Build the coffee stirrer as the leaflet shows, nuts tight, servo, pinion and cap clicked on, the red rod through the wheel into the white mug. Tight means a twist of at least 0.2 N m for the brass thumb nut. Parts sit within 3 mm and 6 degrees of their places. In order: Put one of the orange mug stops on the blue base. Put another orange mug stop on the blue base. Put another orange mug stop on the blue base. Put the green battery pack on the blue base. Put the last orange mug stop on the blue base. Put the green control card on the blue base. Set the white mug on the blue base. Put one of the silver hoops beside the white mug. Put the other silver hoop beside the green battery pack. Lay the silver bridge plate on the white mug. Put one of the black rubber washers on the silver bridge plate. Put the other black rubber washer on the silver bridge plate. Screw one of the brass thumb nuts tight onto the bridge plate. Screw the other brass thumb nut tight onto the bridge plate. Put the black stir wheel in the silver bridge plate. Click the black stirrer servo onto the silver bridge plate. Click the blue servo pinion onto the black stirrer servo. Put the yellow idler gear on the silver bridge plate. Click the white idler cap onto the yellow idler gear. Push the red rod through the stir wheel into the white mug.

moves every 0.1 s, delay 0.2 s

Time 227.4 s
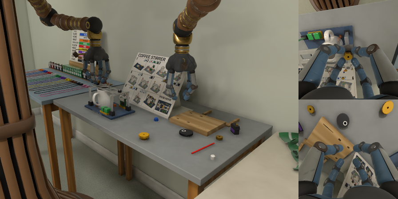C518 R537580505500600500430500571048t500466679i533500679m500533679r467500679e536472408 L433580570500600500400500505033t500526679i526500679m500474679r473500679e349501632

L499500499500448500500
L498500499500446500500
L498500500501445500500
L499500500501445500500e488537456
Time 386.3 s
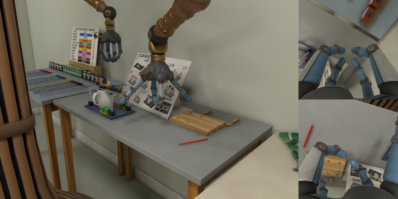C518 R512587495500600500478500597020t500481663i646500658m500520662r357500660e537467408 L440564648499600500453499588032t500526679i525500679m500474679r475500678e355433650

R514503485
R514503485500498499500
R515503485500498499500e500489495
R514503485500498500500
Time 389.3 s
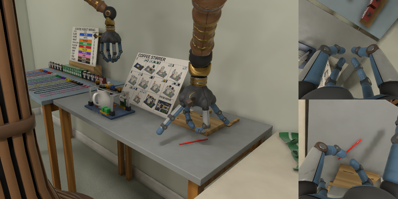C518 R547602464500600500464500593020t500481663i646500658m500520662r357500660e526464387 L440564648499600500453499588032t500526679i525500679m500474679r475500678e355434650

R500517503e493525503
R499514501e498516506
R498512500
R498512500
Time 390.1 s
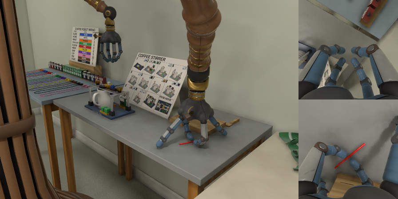C518 R547616466500600500463500593020t500481663i646500658m500520662r357500660e522478389 L440564648499600500453499588032t500526679i525500679m500474679r475500678e355433650

Rt500499501
Rt500502501m500498501r497500497
Rt500504500m500496500
R499501500t500505500m500495500
Rt500505500m500495500
Rt500504501m500496501
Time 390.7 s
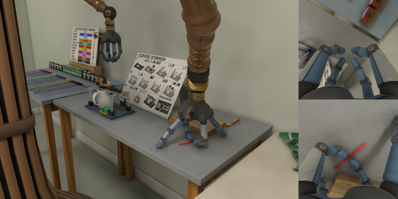C518 R547616466500600500463500593016t500483663i646500658m500518663r357500661e522479389 L440564648499600500453499588032t500526679i525500679m500474679r475500678e355433650

Rt500504501m500496501
Rt500504501m500496501
Rt500504501m500496501
Rt500499500m500499500
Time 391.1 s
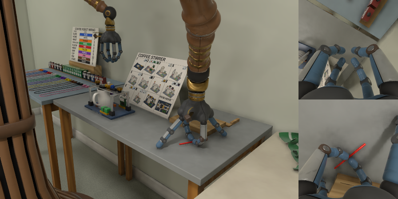C518 R547616466500600500463500593003t500489662i646500658m500512662r358500661e522479389 L440564648499600500453499588032t500526679i525500679m500474679r475500678e355434650

Rt500501498i497500503m500497497r498500498
R499501499t500502497i493500506m500496496r502500502
R499500499i493500506r505500504
Ri492500506m500497498r506500505
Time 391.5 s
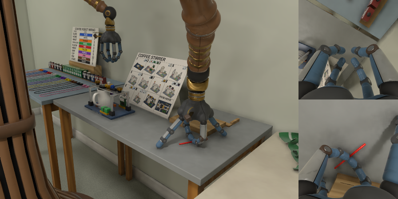C518 R547616466500600500463500593000t500491662i645500658m500510662r358500661e522479389 L440564648499600500453499588032t500526679i525500679m500474679r475500678e355434650

R499500500i492500506r506500505
hold
R499501500t500502499i492500506r506500504
hold
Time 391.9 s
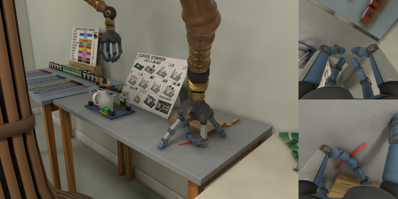C518 R547616466500600500463500593000t500491662i639500663m500509661r361500664e522479389 L440564648499600500453499588032t500526679i525500679m500474679r475500678e355433650

hold
R498501500
hold
Ri492500506r502500501
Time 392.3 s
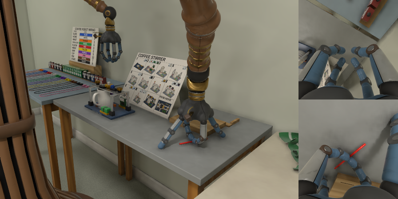C518 R547616466501600500463500593000t500492662i638500664m500510662r365500667e522479389 L440564648499600500453499588032t500526679i525500679m500474679r475500678e355434650

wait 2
R499490499i495500504 L505498488500498500500
R498478501501499500500 L513496474500495500500
R492474508507494497500 L519495463500494500500e525499498
R484476516513490494500 L522494455500493500500e531499497
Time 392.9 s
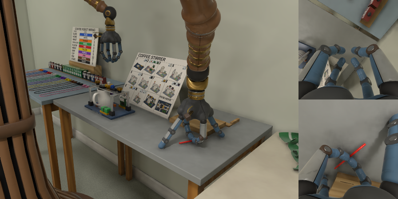C518 R547614466501600500463500593000t500492662i634500668m500510662r371500671e522477388 L441564646499600500452499588032t500526679i525500679m500474679r475500678e356434650

R479480520517487492500 L524493451500491500500e534502496
R479482522518486491500 L524493451500491500500e535504495
R479484523519486491500 L524494452500492500500e535504494
R479484524519486491500 L525494453500492500500e537505492
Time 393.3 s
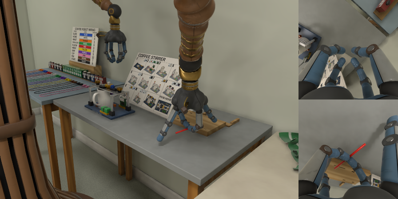C518 R542604472507598518450488586000t500492662i632500669m500510662r374500673e516473378 L451562627499600500442499581032t500526679i525500679m500474679r475500678e368433649

R479484524519486491500 L525494453500491500500e536507491
R479485523519486491500 L524494453499491499500e536508489
R479484523519487491500 L524494452499492499500e538505487
R479485523519486492500 L524494452500492500500e541507484
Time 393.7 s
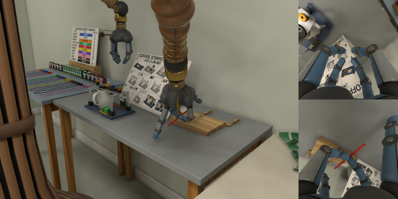C518 R533597484513588546431475568000t500491662i632500669m500510662r374500673e504475368 L463559606499600501431499573032t500526679i525500679m500474679r475500678e384435645

R480486523519486492500 L524494452500492500500e541507482
R481486522519487492500 L523495454499492500500e538509481
R483487519516488493500 L520494461499493499500e530506484
R486490515513490494500 L515496469500494499500e526504485
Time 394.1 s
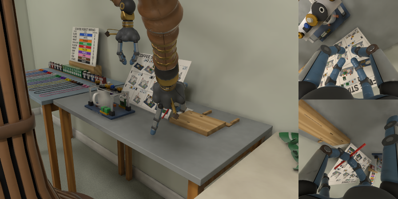C518 R524589495511570571415469543000t500491662i632500669m500510662r374500673e499476365 L474557585499600501422499563032t500526679i525500679m500474679r475500678e401437639

R488491514512492494500e502508505 L513496473500495500500
R485490517513491494500e497518504 L516496467500495500500
R483487521516488493500e498521507 L520494459500493499500
R482485523518486492500 L519495462500493499500
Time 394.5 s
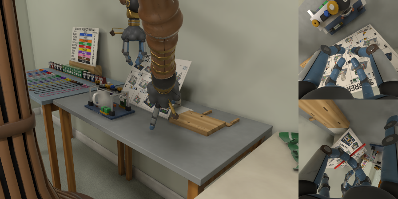C518 R518584503505552585407471523000t500491662i631500669m500510662r374500673e500478367 L483555569499600500416499555032t500526679i525500679m500474679r475500678e414439632

R481486524518486491500 L514501472499495500500
R481486525518486491500 L507503485
R481486526518486491500e506514512 Le505500495
R480487525518487492500e510526526 L498499501500500499500
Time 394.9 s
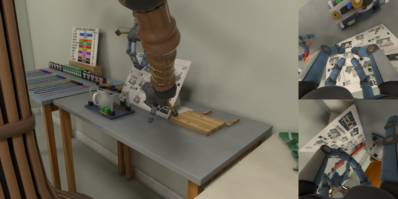C518 R510577513491529595402480497000t500491662i631500669m500510662r374500673e500487371 L492554554499600500412499547032t500526679i525500679m500474679r475500678e426442623

R482490525518487493500e511527529
R485495527512491495500
R488499530505496498500
R488500532
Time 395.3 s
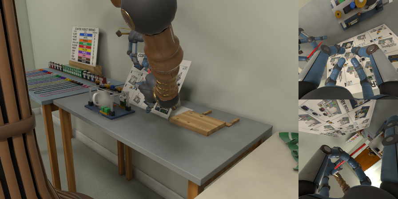C518 R501571524473504596404497473000t500491662i631500669m500510662r374500673e503498381 L492554553499600500411499546032t500526679i525500679m500474679r475500678e427442622

R488499532e499518517
R489499532
R489499532
R489499529
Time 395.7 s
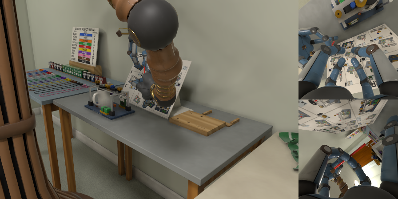C518 R496571538469500595405500469000t500491662i631500669m500510662r374500673e504506390 L493554553499600500411499546032t500526679i525500679m500474679r475500678e427442622

R492499525
R494499517
hold
R498499500
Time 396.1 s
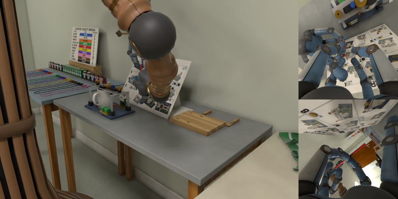C518 R492571551469500595405500469000t500491662i631500669m500510662r374500673e505512398 L492554553499600500411499546032t500526679i525500679m500474679r475500678e427442622

hold
hold
hold
hold
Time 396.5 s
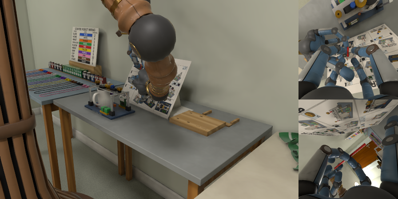C518 R492571553470500595405500470000t500491662i631500669m500510662r374500673e505513399 L492554553499600500411499546032t500526679i525500679m500474679r475500678e427442622

R498499501 L498500501
R498499501 L497500501
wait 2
L499499500
Lt500497500i498500500m500503500r502500500
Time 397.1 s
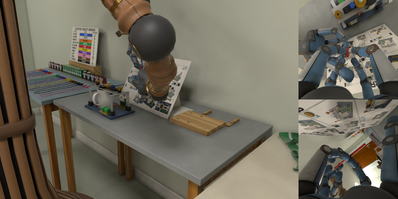C518 R492571553470500595405500470000t500491662i631500669m500510662r374500673e505513399 L492555553499600500411499546032t500526679i525500679m500474679r475500678e427442622

L498499499t500495500i495500500m500505500r504500500
L497500499t500495500m500505500
Lt500495500i495500500m500505500r504500500
Lt500495500i495500500m500505500r504500500
Lt500495500i495500500m500505500r504500500
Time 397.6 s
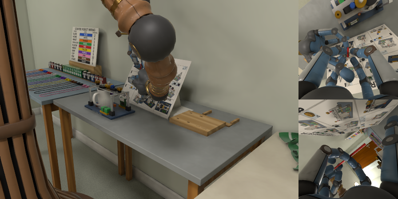C518 R492571553470500595405500470000t500491662i631500669m500510662r374500673e505513399 L492555553499600500411499546022t500521679i521500679m500479679r478500679e427442622

Lt500495500i495500500m500506500r505500500
Lt500495500i494500500m500506500r505500500
Lt500495500i494500500m500506500r505500500
Lt500495500i494500500m500506500r505500500
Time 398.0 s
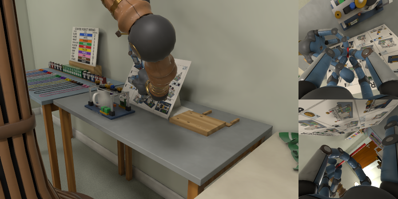C518 R492571553470500595405500470000t500491662i631500669m500510662r374500673e505513399 L492555553499600500411499546010t500514679i516500679m500485679r483500679e427442622

Lt500494500i493500499m500507499r505500500
Rt500503498m500498499 Lt500499500i498500499m500502499r506500500
Lt500500498r507500499
Lt500494497i494500497m500507497r505500497
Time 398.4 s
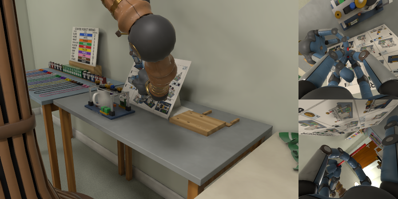C518 R492571553470501595405500470000t500491662i631500669m500510662r374500673e505513399 L492555553499600500411499546003t500511681i511500681m500488681r487500680e427442622

Lt500491496i489500495m500511495r506500495
Lt500490496i486500493m500513493r508500494
hold
Li488500494m501513493
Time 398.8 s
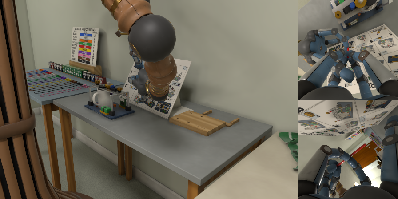C518 R492571553470500595405500470000t500492662i631500669m500510662r374500673e505513399 L492555553499600500411499546001t500510680i510500680m500489681r489500679e427442622

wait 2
Rt500502499m500498499r497500498
R499499499t500500499i501500500m500499500r499500500
Rt500499500m500501500
Rt500498500m500502500r499500499
Rt500497500i500500501m500503500
R499499498t500496500m500504500
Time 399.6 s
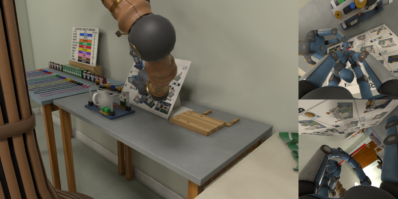C518 R492571553470500595405500470000t500491662i631500669m500510662r374500673e505513399 L492555553499600500411499546001t500509680i510499680m499489681r489500679e427442622

R502499489t500491500i506500495m500509500r490500494
R505499478t500491500i506500495m500509500r485500490 Li488501493m502514493r508500496
R508500467i507500495m500507501r486500490
R511500460500500499500i514500489r489500491
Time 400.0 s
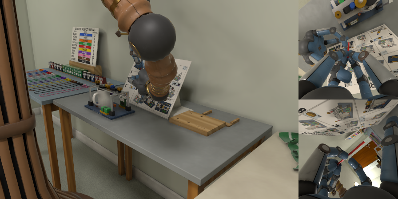C518 R492571551470501595405500470010t500485662i630500670m500515662r372500671e505512397 L492555553499600500411499546001t500509680i510499680m499489681r489500679e427442622

R512499458i512500490
R511499459i509500493r496500496 L496499500
R509499467i504500496e501485487 L488497502
R505499477e503489493 L477493504
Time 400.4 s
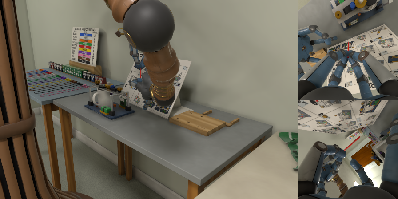C518 R498571534471501596404500471023t500479662i642500661m500522663r357500660e503505387 L492555553499600500411499546001t500510680i510500680m500489681r489500679e427442622

R502499489i501500499 L465490507
R500500497i504500496 L457488508
L454486508t500491495i488500493m502514492e475484518
R498499500 L453486508t500490495i486500492m502516491r509500495e474482517
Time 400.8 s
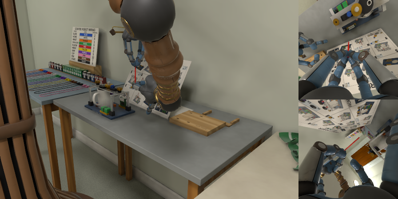C518 R501571523470501595405500470023t500479662i642500661m500522663r355500658e502500382 L483552554499600500411499546001t500510680i510500680m500489681r489500679e421439627

Ri503500497 L454487508t500489494i485500491m502517490r511500494e472485517
L454488508e471487516
L454487508
Ri503500497 L456488507
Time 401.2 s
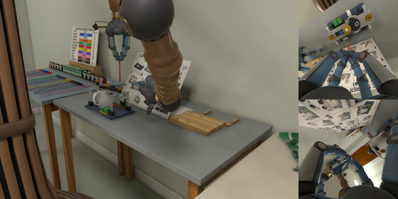C518 R501571523470501595405500470023t500479662i643500660m500522663r355500658e502500382 L463546557500600500411500546001t500509680i510500680m500489681r489500679e408432635

L467494506
L479499504
Ri503500497 L490501501t500490494i487500492m502516490r509500495
Lt500491495i488500493m503514492r507500496
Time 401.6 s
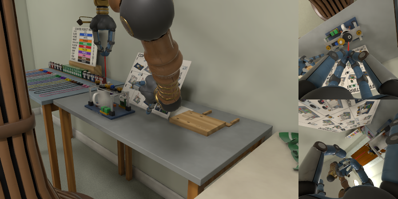C518 R501571523470501595405500470023t500479662i642500661m500522663r355500658e502499382 L445542560500600500411500546000t500509680i510500680m500489681r489500679e395427641

Ri503500497 L499500500
Ri503500497 Lm502514492
Ri503500497 L498501500
Ri506500494 L498507500
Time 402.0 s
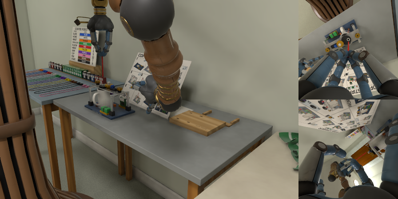C518 R501571523470501595405500470023t500479662i640500663m500522663r355500658e502499382 L443542561499600500411499546001t500509680i510500680m500489681r489500679e394428641

L499513500e505509498
L499514500e505509498
L499513500e504508499
L499511499e503508500
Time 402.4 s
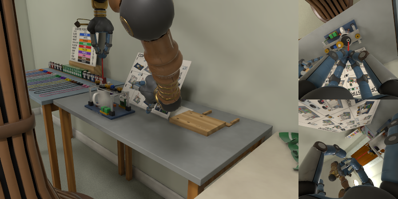C518 R501571523470501595405500470023t500479662i639500663m500522663r355500658e502500382 L443545561499600500411499546001t500509680i510500680m500489681r489500679e395430641

L498509499
L498504500
hold
hold
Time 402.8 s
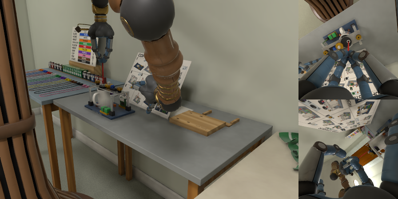C518 R501571523470501595405500470023t500479662i640500663m500522663r355500658e502500382 L443551560499600500411499546001t500509680i510500680m500489681r489500679e396433641

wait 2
L499500500
L499502499
L499504499
L499505500
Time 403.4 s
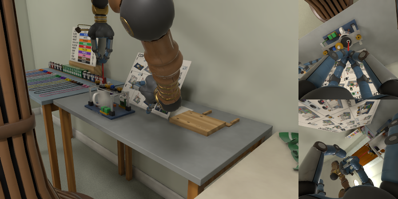C518 R501571523470501595405500470023t500479662i640500663m500522663r355500658e502500382 L443551561499600500411499546001t500509680i510500680m500489681r489500679e396434641

L498505500
L498505500
L498504500
L499502500
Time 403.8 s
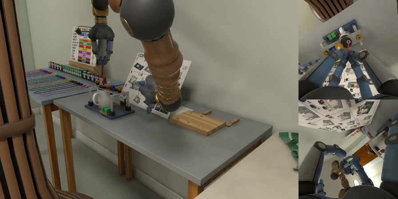C518 R501571523470501595405500470023t500479662i640500663m500522663r355500658e502500382 L443553560499600500411499546001t500509680i510500680m500489681r489500679e397436641

hold
L498500500
hold
Li488499493m502515491
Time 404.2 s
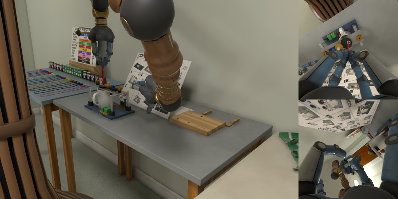C518 R501571523470501595405500470023t500479662i640500663m500522663r355500658e502500382 L443555560499600500411499546001t500509680i510500680m500489681r489500679e397437641

hold
L499504500
L498512501500500499500
L497518501
L497522501499500499500
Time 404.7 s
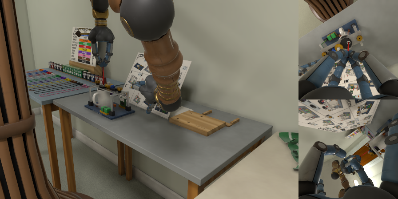C518 R501571523470501595405500470023t500479662i640500663m500522663r355500658e502500382 L443556560499600500411499546001t500509680i510499680m500489680r489500679e397437641

L497521501499500498500e498516500
L497518501e498512501
L498512501t500490495i486499492m502517490r508500496e499510500
Lt500491495i488499493m502515491r507500496e500504500
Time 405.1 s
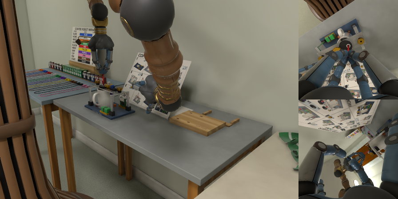C518 R501571523470501595405500470023t500479662i640500663m500522663r355500658e502500382 L442566561501600499411501546001t500509680i510499680m500489680r489500679e396445641

hold
L499499499i488500493
hold
L498500500
